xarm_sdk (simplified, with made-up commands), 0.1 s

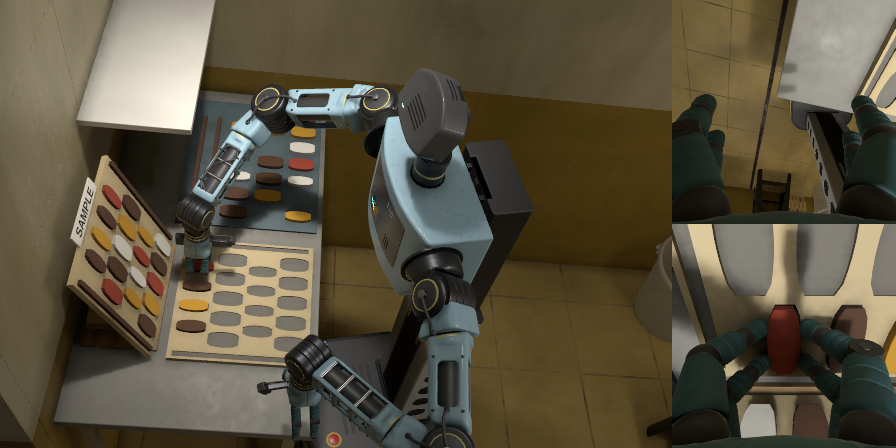R 491 -189 29, 0 0 -100, 20 98 0, 24, tips 19 -20 131, 19 20 131, -19 20 131, -19 -20 131. L 322 271 171, 0 0 -100, 0 -100 0, 112, tips 19 66 131, 19 -66 131, -19 -66 131, -19 66 131. Base. Camera 524 830 1628, -20 -55 -81, -97 20 11
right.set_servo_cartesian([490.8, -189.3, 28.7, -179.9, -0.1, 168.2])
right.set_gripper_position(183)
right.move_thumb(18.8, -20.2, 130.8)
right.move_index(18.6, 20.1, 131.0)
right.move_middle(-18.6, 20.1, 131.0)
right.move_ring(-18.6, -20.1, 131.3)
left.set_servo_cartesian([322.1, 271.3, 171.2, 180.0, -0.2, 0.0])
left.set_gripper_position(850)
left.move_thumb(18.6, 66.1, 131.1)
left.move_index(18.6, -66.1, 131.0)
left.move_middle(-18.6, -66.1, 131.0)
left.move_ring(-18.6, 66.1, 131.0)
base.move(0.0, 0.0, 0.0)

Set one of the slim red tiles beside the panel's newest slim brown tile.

right.set_servo_cartesian([490.4, -188.9, 27.2, -179.9, 0.0, 168.2])
right.set_gripper_position(217)
right.move_thumb(18.8, -23.2, 130.8)
right.move_index(18.6, 23.1, 131.0)
right.move_middle(-18.6, 23.1, 131.0)
right.move_ring(-18.6, -23.1, 131.3)
left.set_servo_cartesian([322.1, 271.5, 171.1, 180.0, -0.2, 0.1])
base.move(-0.1, -0.2, 0.0)
